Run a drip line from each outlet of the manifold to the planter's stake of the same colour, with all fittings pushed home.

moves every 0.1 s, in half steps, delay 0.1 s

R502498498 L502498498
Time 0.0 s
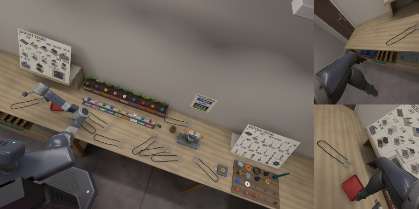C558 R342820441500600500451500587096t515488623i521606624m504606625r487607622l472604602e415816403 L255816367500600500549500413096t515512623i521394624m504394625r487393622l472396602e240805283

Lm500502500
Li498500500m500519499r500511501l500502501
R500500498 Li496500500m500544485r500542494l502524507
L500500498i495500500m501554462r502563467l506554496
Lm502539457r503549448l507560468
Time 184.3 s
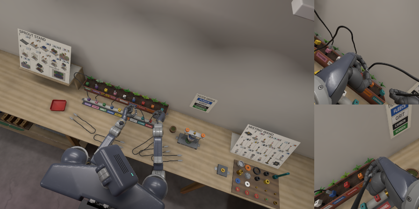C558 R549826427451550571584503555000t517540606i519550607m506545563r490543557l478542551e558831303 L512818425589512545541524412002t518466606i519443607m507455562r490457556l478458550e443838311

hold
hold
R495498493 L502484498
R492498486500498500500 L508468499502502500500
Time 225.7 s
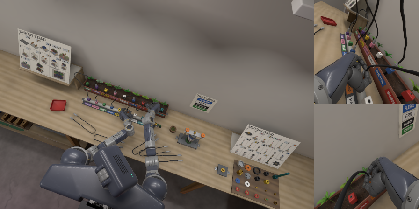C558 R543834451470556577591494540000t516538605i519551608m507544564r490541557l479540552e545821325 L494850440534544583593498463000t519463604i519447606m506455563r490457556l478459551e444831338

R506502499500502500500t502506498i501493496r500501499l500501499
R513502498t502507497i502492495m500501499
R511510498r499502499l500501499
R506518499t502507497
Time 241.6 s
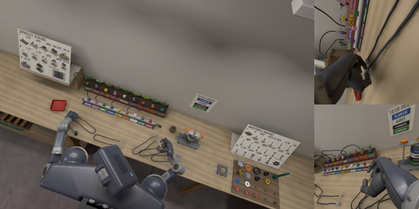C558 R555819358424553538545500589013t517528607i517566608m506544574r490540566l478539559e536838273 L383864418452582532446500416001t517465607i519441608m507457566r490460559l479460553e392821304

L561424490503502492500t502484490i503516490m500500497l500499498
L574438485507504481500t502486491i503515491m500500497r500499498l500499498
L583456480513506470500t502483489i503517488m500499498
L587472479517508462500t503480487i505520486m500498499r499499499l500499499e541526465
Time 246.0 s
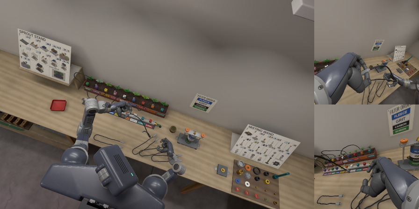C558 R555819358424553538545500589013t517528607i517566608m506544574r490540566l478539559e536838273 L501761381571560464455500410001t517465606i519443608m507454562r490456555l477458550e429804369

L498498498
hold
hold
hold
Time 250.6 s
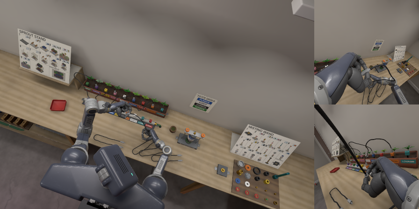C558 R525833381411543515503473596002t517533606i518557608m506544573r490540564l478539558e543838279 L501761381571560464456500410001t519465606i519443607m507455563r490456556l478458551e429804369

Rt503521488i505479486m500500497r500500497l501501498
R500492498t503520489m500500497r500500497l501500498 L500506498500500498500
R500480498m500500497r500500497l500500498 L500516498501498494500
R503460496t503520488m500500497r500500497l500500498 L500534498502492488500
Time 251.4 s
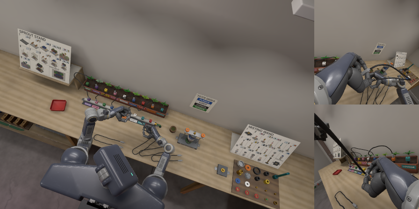C558 R526815381411543512503479598001t518534606i518556608m506544565r490541558l479541552e549837285 L502776381584548474466509406001t519465606i519443607m507455563r490456556l478458551e431827345

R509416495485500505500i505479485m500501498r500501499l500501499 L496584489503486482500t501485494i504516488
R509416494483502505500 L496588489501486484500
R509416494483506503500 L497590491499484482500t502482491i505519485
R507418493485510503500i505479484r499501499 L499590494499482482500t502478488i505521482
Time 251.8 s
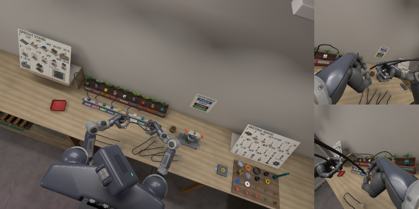C558 R528797380410542508505491599001t518534606i518556608m506545563r490541557l478542551e558833296 L501795380592536485479514403001t518465606i519443607m507455563r490456556l478458551e437838309

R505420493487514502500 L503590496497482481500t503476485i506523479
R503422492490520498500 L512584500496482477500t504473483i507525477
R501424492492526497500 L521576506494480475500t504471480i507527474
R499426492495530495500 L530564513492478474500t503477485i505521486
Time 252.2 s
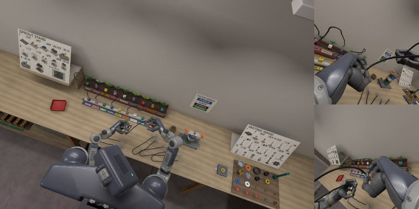C558 R530782379411543516517498598001t518534606i519556608m506545563r490542556l478542551e564829304 L503811380598522496493513401000t519460603i520447603m507455563r490456556l478458551e442835287

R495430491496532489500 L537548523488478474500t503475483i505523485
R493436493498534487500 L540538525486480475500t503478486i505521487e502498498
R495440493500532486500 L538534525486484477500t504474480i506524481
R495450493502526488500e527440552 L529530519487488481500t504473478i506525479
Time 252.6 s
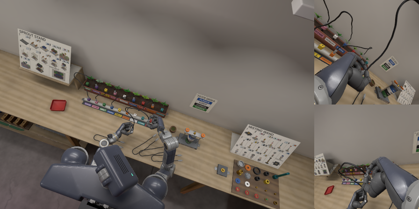C558 R530766378424552539544497590001t518534606i519556608m506545563r490542556l478542551e573816320 L513822387599501511511502401000t518460604i519447605m507455563r490456556l478458551e443833281

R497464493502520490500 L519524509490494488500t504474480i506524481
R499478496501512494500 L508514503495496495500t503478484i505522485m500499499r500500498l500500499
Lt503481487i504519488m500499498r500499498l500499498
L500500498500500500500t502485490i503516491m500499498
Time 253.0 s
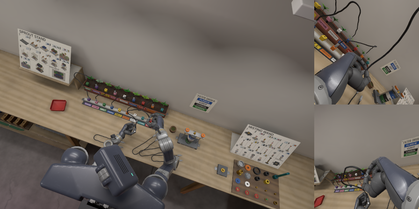C558 R530761378431555547552494585001t518534606i519556608m506545563r490542556l478542551e575808325 L516825389599496515515497401000t518460605i519447606m507454562r490456555l478458550e442833282

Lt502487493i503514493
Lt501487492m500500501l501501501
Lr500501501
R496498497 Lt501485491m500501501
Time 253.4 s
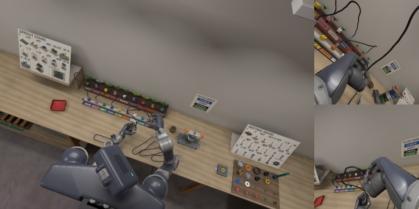C558 R530761378430555546552494585001t518534606i519556608m506545563r490542556l478542551e575808325 L516825388599496514514497401000t518461606i519447607m507454562r490456555l478458550e442834282

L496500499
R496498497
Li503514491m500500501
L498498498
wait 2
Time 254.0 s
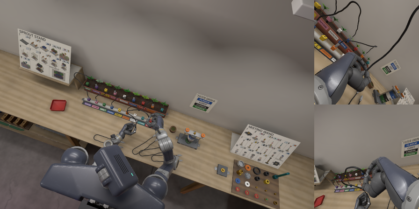C558 R529761378430555546552494585001t518534606i519556608m506545563r490542556l478542551e575808325 L516825389599496514514497401000t518461606i519447607m507455563r490457555l478458550e442833282

Lt501486492i503513492r499500501l500500501
L498500498t500494496i501505496m500501504r499500503l501501503
Lt499505501i499493500m500502509r500502507l501502507
Lt499511501i498488501m500501506r500502505l500502505
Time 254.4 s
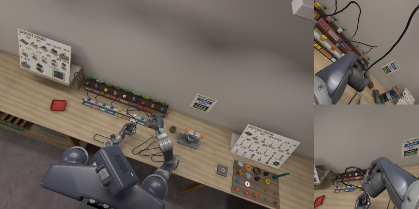C558 R529761378430555546552494585001t518534606i519556608m506545563r490542556l478542551e575808325 L516825389599496514514497401000t519461606i519447607m507455564r490457557l478459551e442833282

Lt499511501i499488501r500501503l500501502
Lm500500502r500500502l500500502
Lt500502500i500498500m500500504
Lr500500502
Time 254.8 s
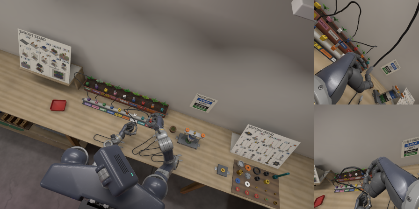C558 R529761378430555546552494585001t518534606i519556608m506545563r490542556l478542551e575808325 L516825388599496514514497401012t517473607i518434608m507457570r490459562l478461557e442833282

Lr500500502l501500502
hold
L496500497r500501501
L490504496r500501501
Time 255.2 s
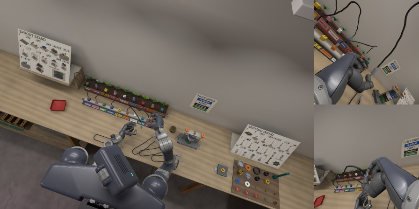C558 R529761378430555546552494585001t518534606i519556608m506545563r490542556l478542551e575808325 L516825388599496514514497401012t518473607i518434608m507457574r490459565l479461559e443833282

L484508497500500498500
L474516495
L465522494
Rt502519489i505479483r500501499 L463522491
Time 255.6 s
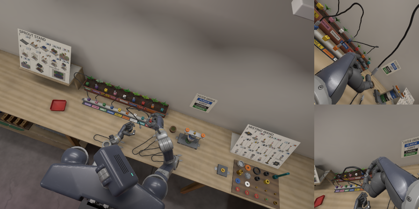C558 R529761378430555546552494585001t518534606i519556608m506545563r490542556l478542551e575808325 L511828388599495515514497401012t518472607i518434608m507457574r490460566l479461560e444832279

L471518493
L485510495
hold
hold
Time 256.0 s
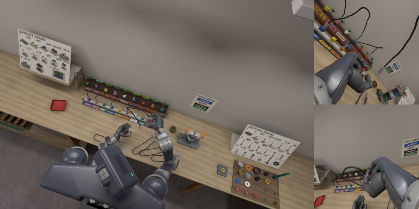C558 R529761378430555546552494585001t517534606i519556608m506545563r490543556l478542551e575808325 L506832387599495514514497401012t518472607i518434608m507457574r490460566l479461560e446831277

hold
hold
hold
hold
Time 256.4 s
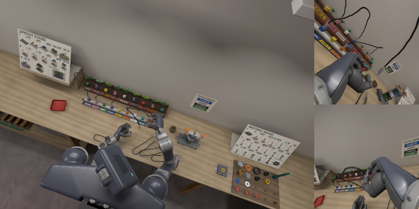C558 R529761378430555546552494585001t517534606i519556608m506545563r490543556l478542551e575808325 L506832387599495514514497401012t518472607i518434608m507457574r490460566l479461560e446831277

hold
hold
hold
hold
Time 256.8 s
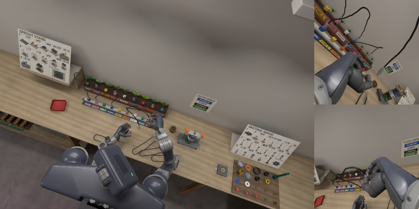C558 R529761378430555546552494585001t517534606i519556608m506545563r490543556l478542551e575808325 L506832387599495514514497401012t518472607i518434608m507457574r490460566l479461560e446831277

L500498500499502504500t499504500i499496500
L504496501497504508500
L508492501494508511500
L512488500491512515500
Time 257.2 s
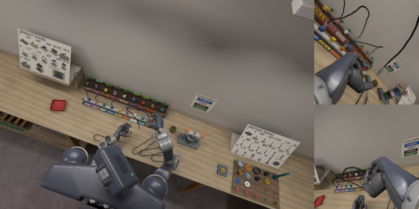C558 R529761378430555546552494585001t517534606i519556608m506545563r490543556l478542551e575808325 L507831387599499512512496401017t517476607i517430608m507457574r490460566l479461560e444832279

L516486503491514519500
L520484503490514521500
L523482506488514520500
L523482506486514522500
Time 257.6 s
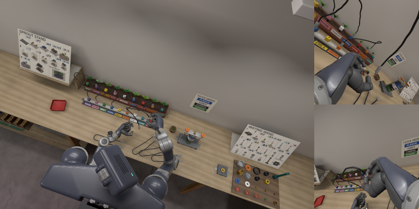C558 R529761378430555546552494585001t517534606i519556608m506545563r490543556l478542551e575808325 L511829388599514501503489401018t517476607i517430608m507457574r490460566l479461560e441835288

L524482504484514524500
L522480504484514524500
L519482505486510522500
L518484503489506518500
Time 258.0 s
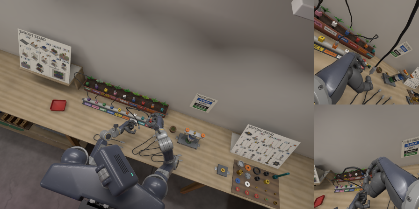C558 R529761378430555546552494585001t517534606i519556608m506545563r490543556l478542551e575808325 L516826389595529490496479402018t517476607i517430608m507457574r490460566l479461560e438837301

L516488499492504513500
L513492498
L506496499500500502500
hold
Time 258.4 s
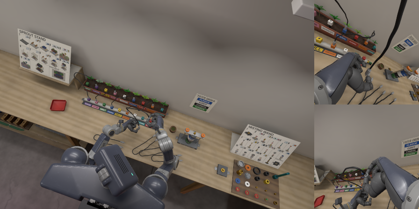C558 R529761378430555546552494585001t517534606i519556608m506545563r490543556l478542551e575808325 L519824389591537485495473404018t517476607i517430608m507457574r490460566l479461560e436837312

hold
hold
L507500497498500502500t501495500i501505500
L513502496495500503500
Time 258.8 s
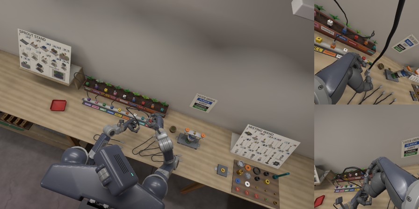C558 R529761378430555546552494585001t517534606i519556608m506545563r490543556l478542551e575808326 L520824389591538484495472404016t517475607i517431608m507457574r490460566l479461560e436837313

L509502497i501505500
Li500505500
Lt500499500i500505500
Lt500498500i501505500
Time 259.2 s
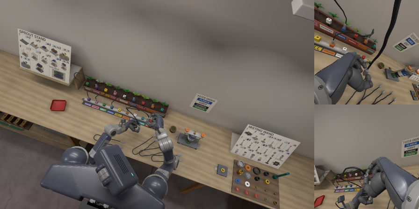C558 R529761378430555546552494585001t517534606i519556608m506545563r490543556l478542551e575808325 L522824389591539484496470405009t518471607i518438608m507457574r490460566l479461560e436837314

Rt503519490 Lt500497500i501505500
Lt500496500i501505500
Lt500496500i500505500
Lt500497498i500503498
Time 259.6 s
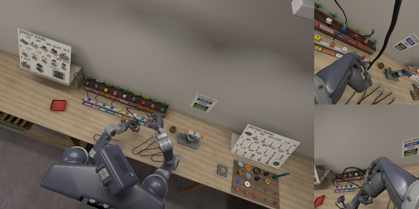C558 R529761378430555546552494585001t517534606i519556608m506545563r490543556l478542551e575808325 L521824389591539484496470405003t517468607i519443609m507457574r490460566l479461560e436837314

Lt501489493i502511492m500500498r500500498l500500498
Lt502481488i504517487m500500497r500500497
Lt502480488i504519487m500500497r500500497l501500497
Lt503480489i505520486m500500497r500500497
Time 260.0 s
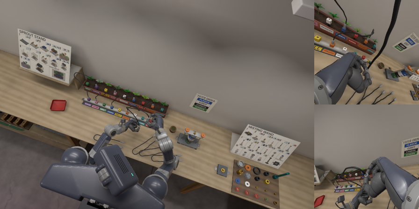C558 R529761378430555546552494585001t517534606i519556608m506545563r490543556l478542551e575808325 L521824389591539484496470405001t517465605i519443607m507456571r490460563l479460557e436837314

Lm500500497r500500497l501499498
Lm500500497r500500497l500500498
Lm500500497r500500497l500500498
R500502500500502500500 L500500500
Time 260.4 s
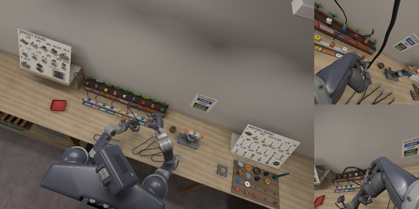C558 R529761378430555546552494585001t517534606i519556608m506545563r490543556l478542551e575808325 L521824389591539484496470405000t517465605i519443607m507456568r490460560l479460555e436837314

R505512509498506500500 L503504505502498502500m500500497r500499497l500499498
R510530522498512500500 L506512511504496503500
R517550540498522500500 L511522518503492505500
R522566551496526499500 L518528524505486507500t503481490i505521486m500499498r500499499l500499498
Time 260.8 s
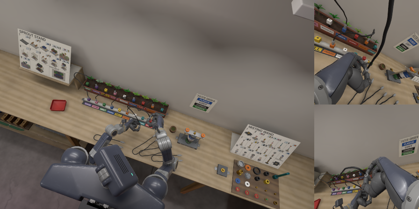C558 R532767384435556552560496580001t517534606i519556608m506545563r490543556l478542551e573813322 L523827392590541488500472404000t517465605i519443607m507456564r490459557l478459552e436837316

R524574557496528501500 L521534528507484507500
R528578562498528502500 L523536532507482505500
R527578564500526502500e475540455 L524532537509480506500i505521485r499498499
R529578566502524502500e478532462 L522526538509478508500
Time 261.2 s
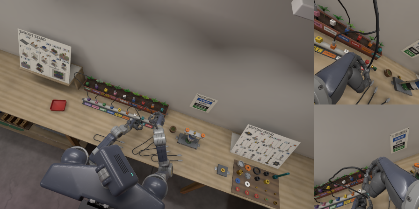C558 R538784398446556563575498566001t517534606i519556608m506545563r490543556l478542551e567823312 L528835400589546502514478404001t517465605i519444608m507455563r490458556l478458551e437837319

R534576571502522502500e479524472 L517520544511476506500
R536572573502522502500e483516483 L512514547511476506500
R538568574504520503500e487508492 L508508548513478506500
R539566576506518503500e490504498 L502504549513478504500
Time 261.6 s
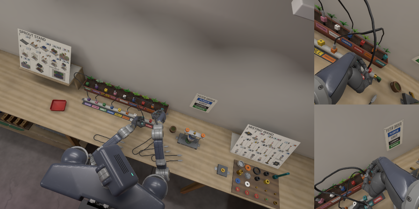C558 R547801415456555571584499554001t517534606i519556608m506545563r490543556l478542551e563827308 L531839411584549521531487406001t517465605i519444608m507455563r490457556l478458551e440835325

R543564577507516505500e495500507 L498504546513478504500
R544560575509514506500e496496511 L497504542513478504500
R544558573511512504500e497492516 L495510538513478504500
R543560568512512502500i505479482 L492516533514480502500
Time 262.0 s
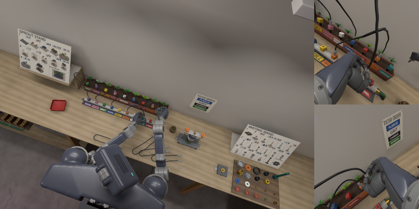C558 R556815432461549578589498545001t517534606i519556608m506545563r490543556l478542551e562826310 L531841422578549540547498412001t517465605i519444608m507455563r490457556l478458551e444834330

R542564560512510502500 L493520527512484502500
R534562551512508502500 L494524521508490501500
R524556535 L494526513504494501500
R515544521506502503500 L495522507
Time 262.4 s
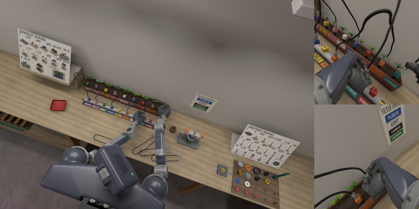C558 R563828443465544583591496540001t517534606i519556608m506545563r490543556l478542551e561825313 L530845427574547549553503416001t517465605i519444608m507455563r490457556l478458551e446834331

R508526510 L498514502500498500500
R504512501 L498506500
R500504498
hold
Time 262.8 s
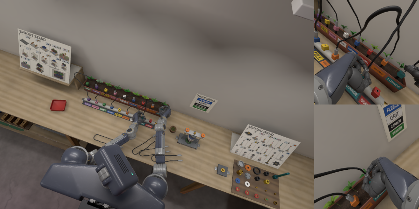C558 R565834445465542584592497540001t517534606i519556608m506545563r490543556l478542551e560825314 L529848428573547550555504416001t517465605i519444608m507455563r490457556l478458551e446833331

hold
Lt503482491i505521484
hold
R500496498
R500494500
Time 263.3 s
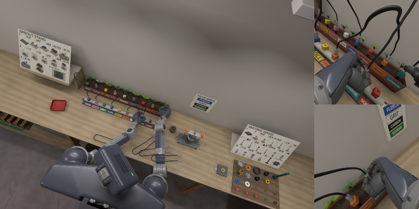C558 R565834445465542584592497540001t517534606i519556608m506545563r490543556l478542551e559825314 L529848428573547550555504416001t517465605i519444608m507455563r490457556l478458551e446833331

R500496500
hold
hold
R500502498498502498500 L498504498
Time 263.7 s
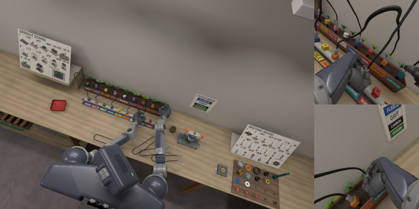C558 R565834445465542584592497540001t517534606i519556608m506545563r490543556l478542551e559825314 L529848428573547550555504416001t517465605i519444608m507455563r490457556l478458551e446833331

R500506498497502495500t504520489i506478480 L498510498t503480489i505522482
R498508498 L498512498
R498510498t504521489i506477480 L498510500
R498516498502500500500 L498514498502500502500i505522481
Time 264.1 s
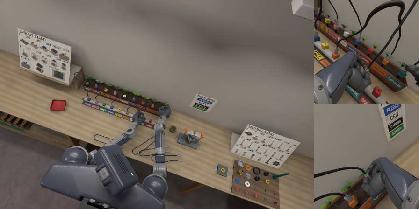C558 R565835445467544584592495539001t518534606i519556608m506545563r490543556l478542551e559825314 L529851428573547550554504416001t517465605i519444608m507455563r490457556l478458551e446834330

R498520498504500499500 L498518498505500505500
R499526496505500497500 L501524496505500505500
R499536496503500496500 L501530496505500505500
R499544496502500498500 L501534496505500507500
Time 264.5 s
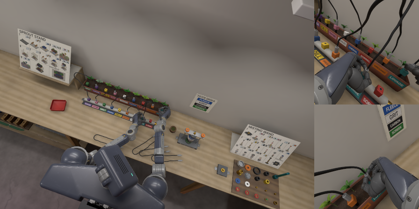C558 R565837445467540585592492539001t519534605i519556608m506545563r490543556l478542551e557826313 L529853428572547551554509416001t518465605i519444607m507455563r490457556l478458551e447833331

R499548496 L501540496503500507500
R497548495498502500500t501522486i505478484e490508496 L499540496t502479488i504521485
hold
Rt499521489
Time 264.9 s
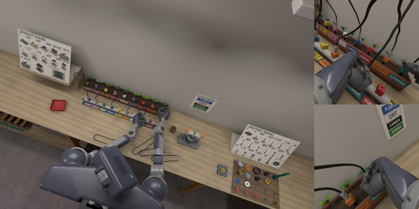C558 R565839445467538587591489539000t522535604i519556608m506545563r490543556l478542551e555827313 L530854428571546553554513417000t520465604i519444607m507455563r490457556l478458551e447833331

L499526496498498502500
hold
hold
hold
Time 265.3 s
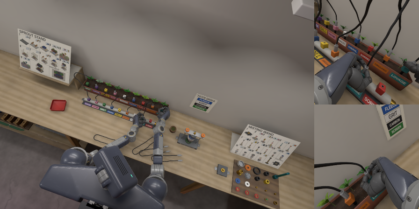C558 R565840445468538587591489539000t522537603i519557608m506545563r490543556l478542551e555827313 L530855428571547553554513417000t521462602i519443608m507455563r490457556l478458551e448833331

hold
Lt500486495i505523482
hold
hold
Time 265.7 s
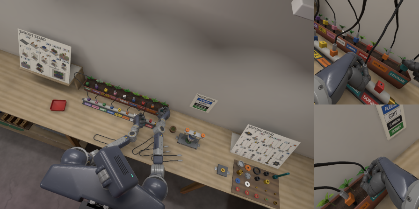C558 R565840445468538587591489539000t523537603i519557608m506545563r490543556l478542551e555827313 L531856428571548552553514416000t520456598i519448609m507454562r490457556l478458551e448833332

R501526496490502498500t499521488i506476481 L484518499t500486495i505521481
R501522496485502495500t499523486i506474479
R498518498483502493500
R498518498485500493500
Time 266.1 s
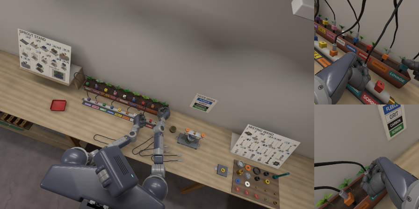C558 R565840445469544584591489539000t522537603i519557608m506545563r490543556l478542551e557826314 L532856428570548552553514416000t520455599i519449609m507454562r490457556l478458551e448833331

R499524496490500496500
R497532495
R497536495
R499538494
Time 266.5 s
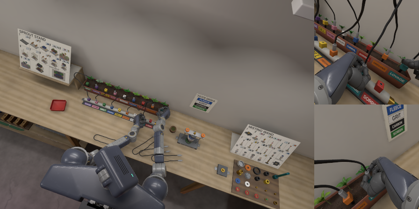C558 R565840445470548583591488540000t522538602i519557608m506545563r490543556l478542551e558825315 L532856428570548552553514416000t520455599i519449609m507454562r490457556l478458551e448833331

Rt500518490i506475479
R510524488t500520488
Rt500520486i506475478
Rt501523483i506475477
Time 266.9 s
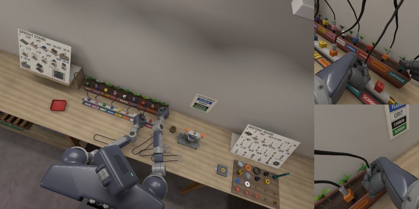C558 R564842447470548582590488541000t521542604i520550607m507545562r490543556l478542551e557825316 L532856428570548552553514416000t520455599i519449609m507455562r490457556l478458551e448833331

R508520487i506476478
R506510491498502500500t500516490i504484486m500500502r500499502l500499501
R501500496500500500500t497500499i500501496m500497506r500498506l501497503
R500498498t496487503i498514500m500497508l501498507
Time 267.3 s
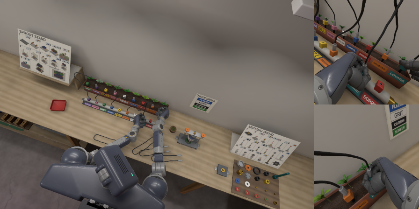C558 R564842447470549582590488541000t521543604i519551608m507545563r490542556l478541551e557825316 L532856428570548552553514416000t520455599i519449609m507455562r490457556l478458551e448833331

R501496496t497485504i498515500m500500509
R501496496t498487503i498512500m499501509r500500502l500500504
R498496500t499495499i499505500m499502506r500500502
Rt500499499i500501500m500501505r500500502l500500502
